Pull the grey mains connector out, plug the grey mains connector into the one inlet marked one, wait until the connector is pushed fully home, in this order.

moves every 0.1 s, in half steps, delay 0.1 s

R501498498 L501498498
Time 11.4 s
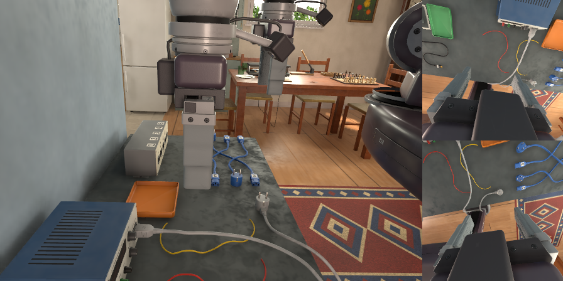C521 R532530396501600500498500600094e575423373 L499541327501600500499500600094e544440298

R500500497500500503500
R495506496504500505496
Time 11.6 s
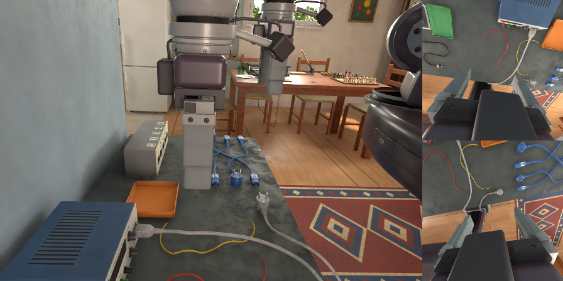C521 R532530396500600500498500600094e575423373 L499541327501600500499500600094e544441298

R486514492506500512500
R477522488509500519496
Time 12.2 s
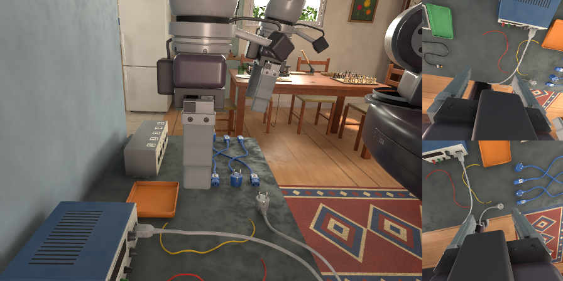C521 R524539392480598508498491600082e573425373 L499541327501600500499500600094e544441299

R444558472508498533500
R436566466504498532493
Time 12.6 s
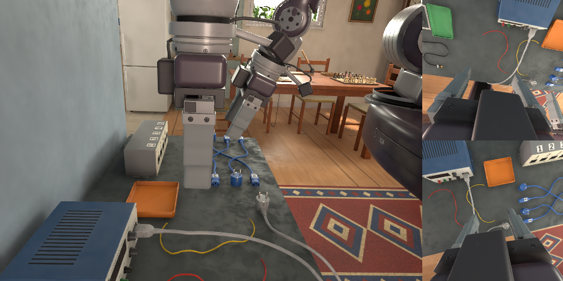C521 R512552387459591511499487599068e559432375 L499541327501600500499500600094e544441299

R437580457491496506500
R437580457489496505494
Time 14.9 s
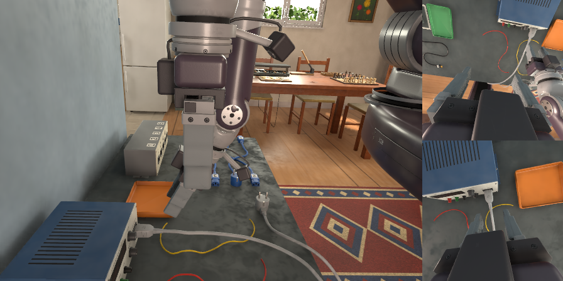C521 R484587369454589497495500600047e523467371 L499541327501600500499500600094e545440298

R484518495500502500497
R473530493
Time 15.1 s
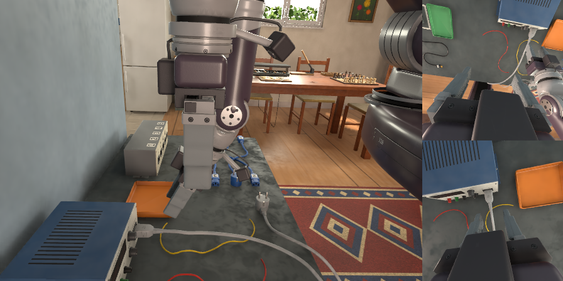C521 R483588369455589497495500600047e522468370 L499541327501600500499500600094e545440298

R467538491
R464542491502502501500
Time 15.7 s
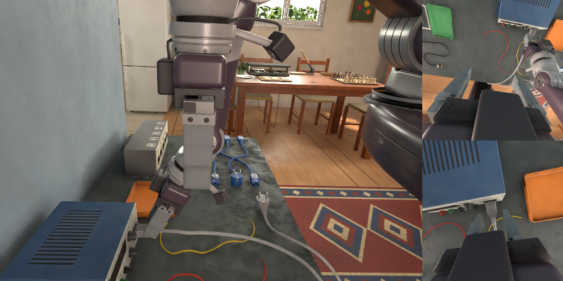C521 R473600367455589499496500600044e516481368 L499541327501600500499500600094e545440298

R488518499
R494508498
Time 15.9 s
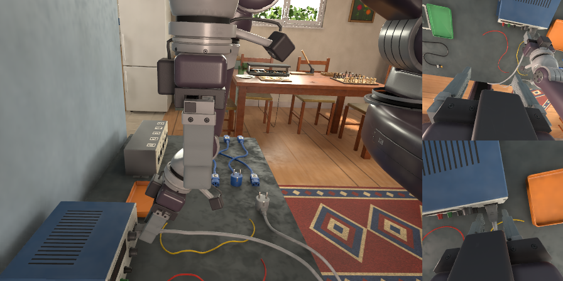C521 R472603367455589498496500600041e515484368 L499541327501600500499500600094e545440298

hold
hold
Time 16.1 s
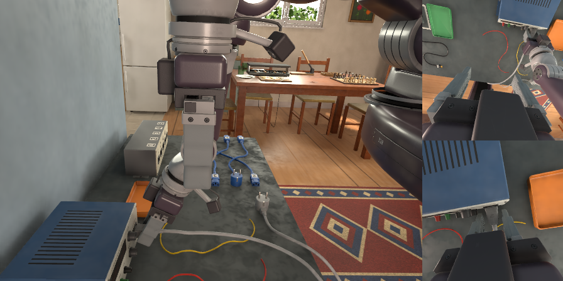C521 R471605367455589498496500600041e515486368 L499541327501600500499500600094e545440298

R503498500500500500460
hold
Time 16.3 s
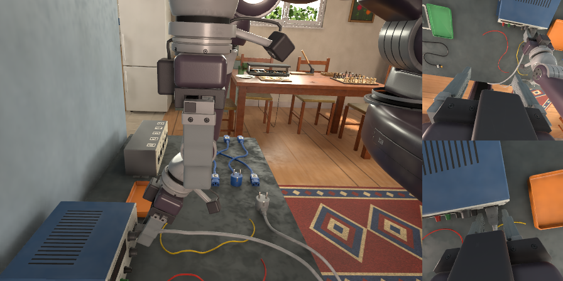C521 R471604366454589498496500600041e515486368 L499541327501600500499500600094e545440298

R501498498
hold
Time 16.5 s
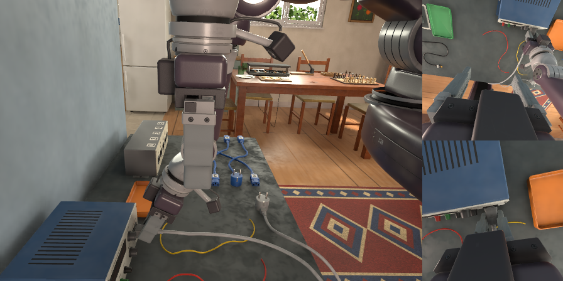C521 R471604367454589498496500600022e515486368 L499541327501600500499500600094e545440298

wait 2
R511498498
R523498499
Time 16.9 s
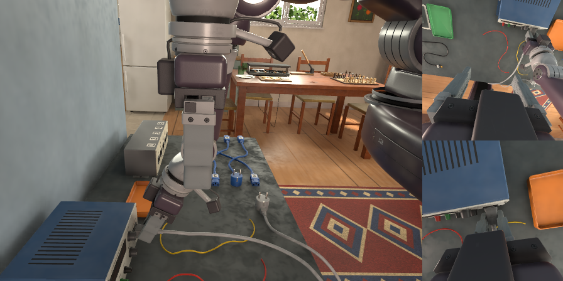C521 R471604367454589498496500600022e515486368 L499541327501600500499500600094e545440298

R537498500
R553496499
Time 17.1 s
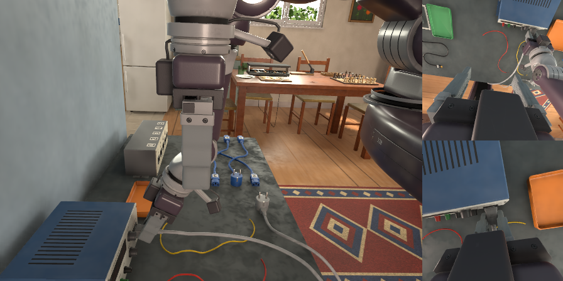C521 R471604367454589498496500600022e515485368 L498541327501600500499500600094e545440298

R562484503
R549466508
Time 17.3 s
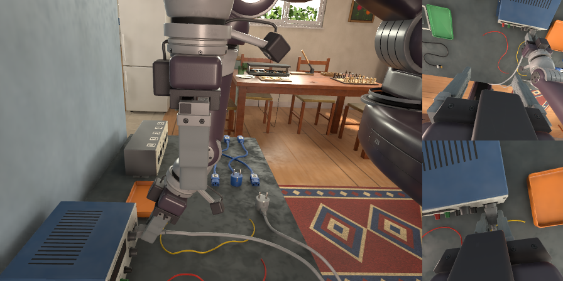C521 R474604367453589498496500600022e516485368 L498541327501600500499500600094e545440298

R521442515
R504422525
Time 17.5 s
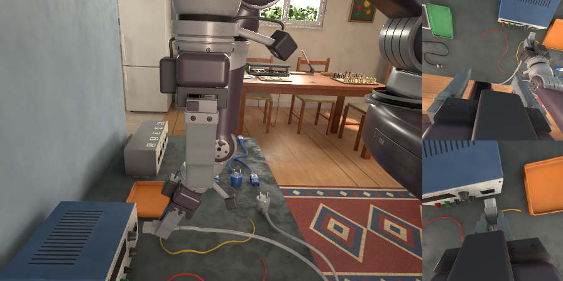C521 R480601368454589498496500600022e518481369 L500541327501600500499500600094e545440298

R497414545
R501418567
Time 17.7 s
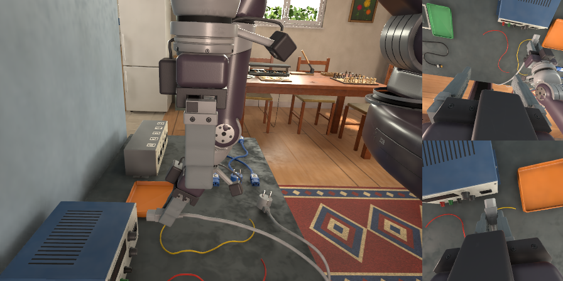C521 R481593370454589498496500600022e520474371 L499541327501600499499501600094e545440298

R504440587
R504462604503502500500
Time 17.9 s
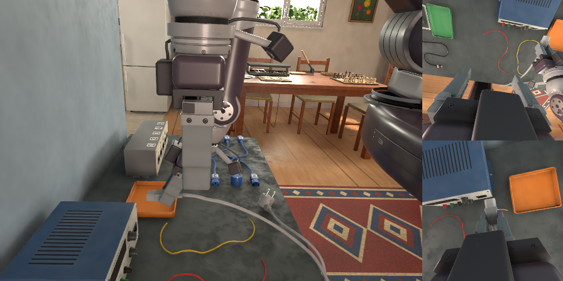C521 R480585376454589498496501600022e524466376 L499541327501600500499500600094e545440298

R502482613
R501492614
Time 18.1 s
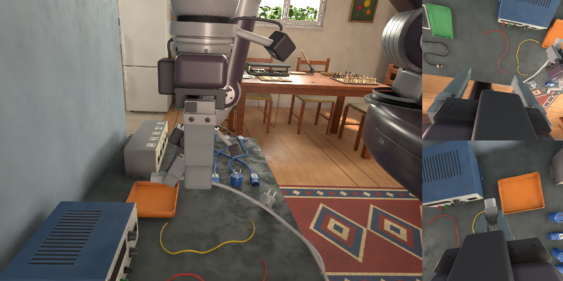C521 R480581387454589498496501600022e526463383 L499541327501600500499500600094e545440298

R503494616
R504494614
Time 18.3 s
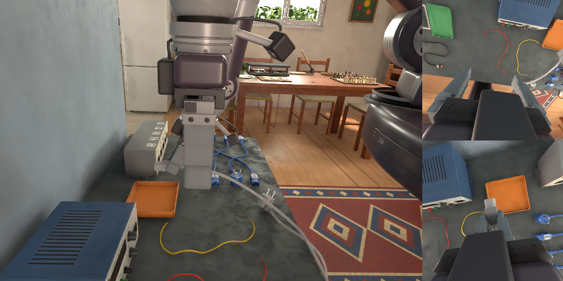C521 R480580398454589498496501600022e527463392 L499541327501600500499500600094e545440298

R505494612
R503494611
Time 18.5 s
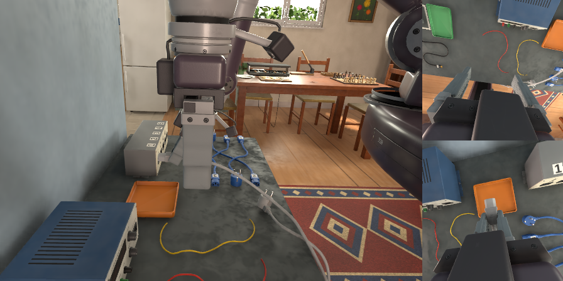C521 R480580410455589498496501600022e528463400 L499541327501600500499500600094e545440298

R502494613
R501494612504500501500
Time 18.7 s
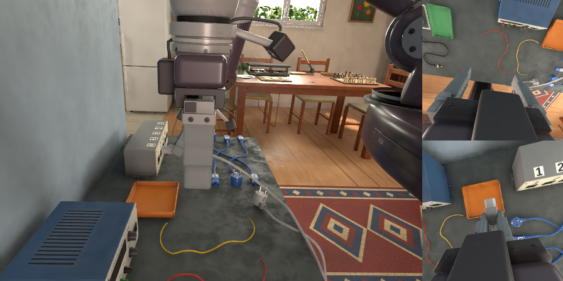C521 R480580421455589497497501600022e529464407 L499541327501600500499500600094e545440298

R502502610
R503512601
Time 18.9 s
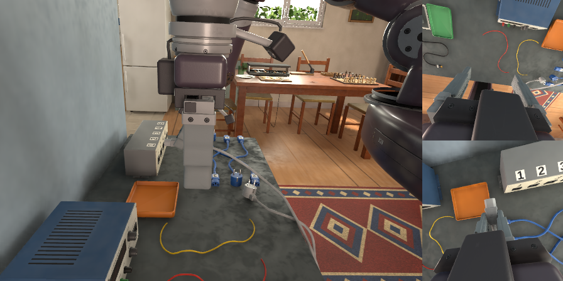C521 R480580433455589498496501600022e531466414 L499541327501600500499500600094e545440298

R502528583
R499544563
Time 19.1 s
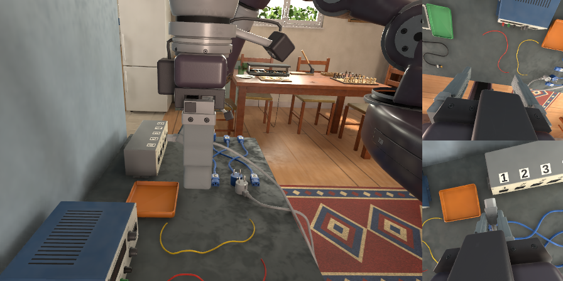C521 R480581444455589498496500600022e533471420 L499541327501600500499500600094e545440298

R497558538
R499568522
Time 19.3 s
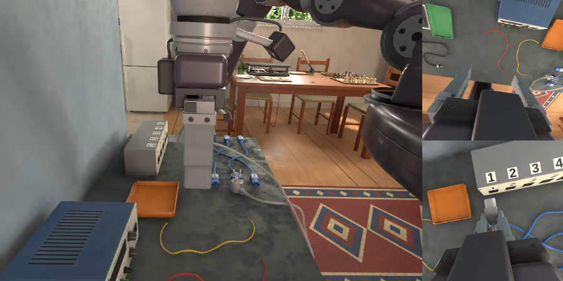C521 R480586451455589498496501600022e534477423 L499541327501600500499500600094e545440298

R497562510
R495550504
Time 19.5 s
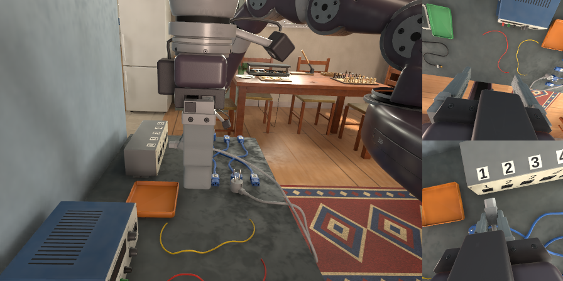C521 R479593454455589498496500600022e533485426 L499541327501600500499500600094e545440298

R492536501
R490524497
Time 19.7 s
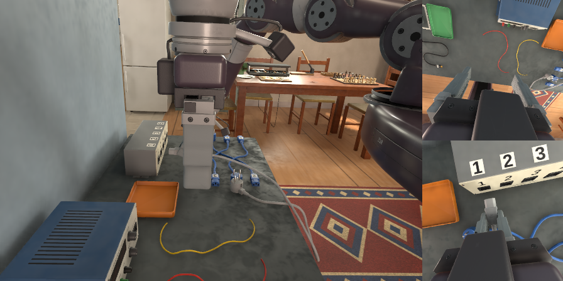C521 R479599455455589498497500600022e533491426 L499541327501600500499500600094e545440298

hold
R498500496
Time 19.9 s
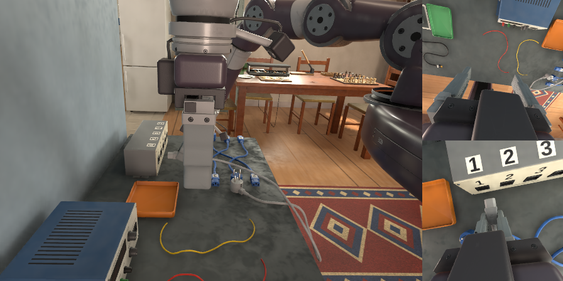C521 R478602455455589498497500600022e532494426 L499541327501600500499500600094e545440298

hold
R502498497
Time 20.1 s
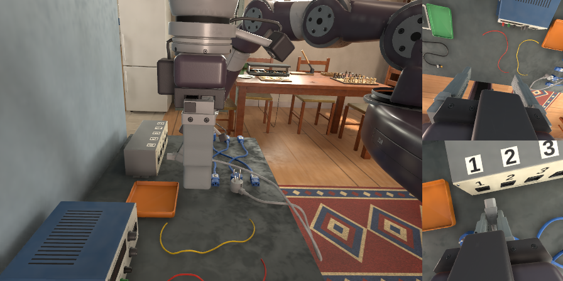C521 R477603455455589499497500600022e532495426 L499541327501600500499500600094e545440298

hold
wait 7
R500496493
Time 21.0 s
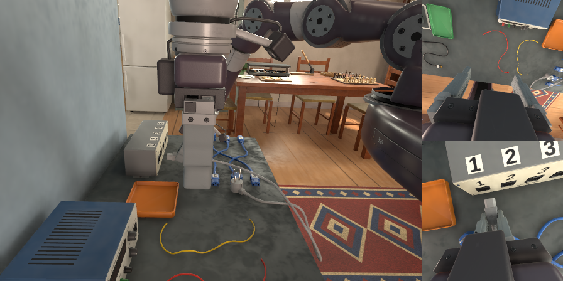C521 R477603455455589499496500600022e532495426 L499541327501600500499500600094e545440298

R498496489
R498496486
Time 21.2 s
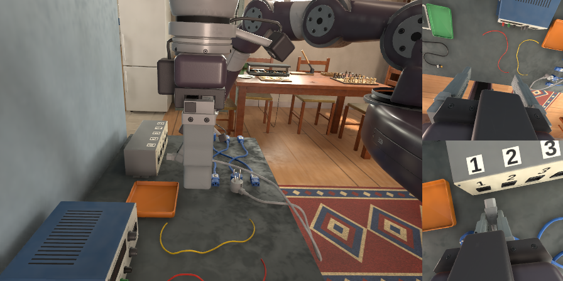C521 R477603454455589499496500600022e532495426 L499541327501600500499500600094e545440298

R499496484
R497498488
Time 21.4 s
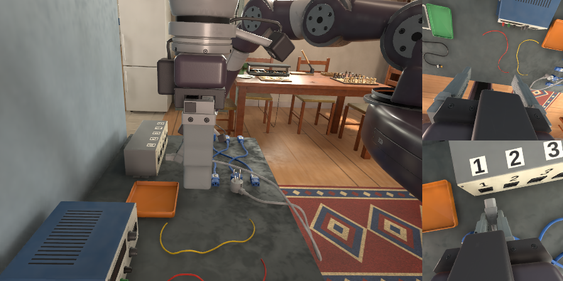C521 R476603453455589499497500600022e531494425 L499541327501600500499500600094e545440298

R491500491
R488502496
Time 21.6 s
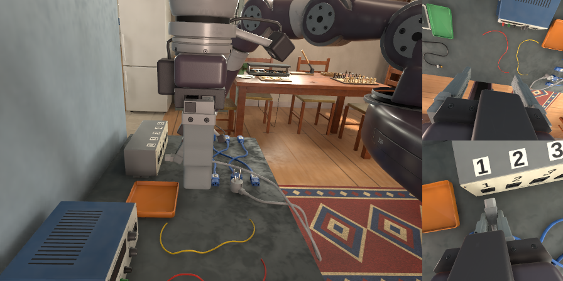C521 R476603452455589499496500600022e531494425 L499541327501600500499500600094e545440298

R488502499
R487500501
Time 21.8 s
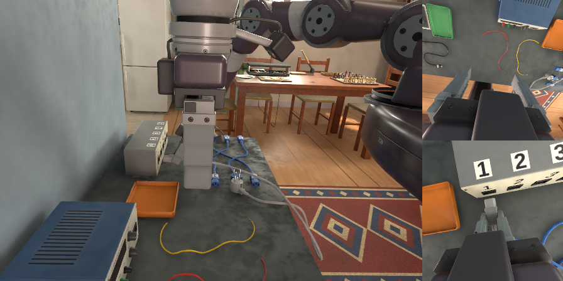C521 R474604452455589498496500600022e530495424 L499541327501600500499500600094e545440298

R488502499
R488502499
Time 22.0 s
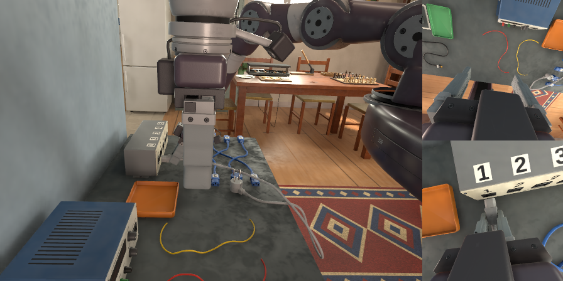C521 R473604452455589498496500600022e530496424 L499541327501600500499500600094e545440298

R488500499
R488498499
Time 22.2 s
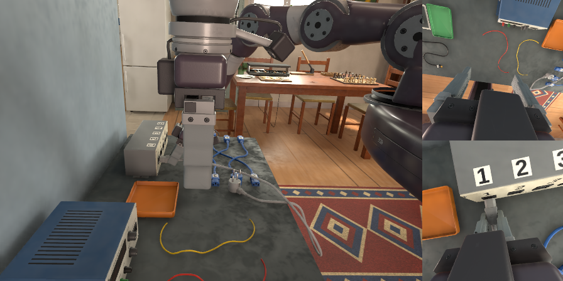C521 R472604452455589498496500600022e529498424 L499541327501600500499500600094e545440298

R490498497
R494496498
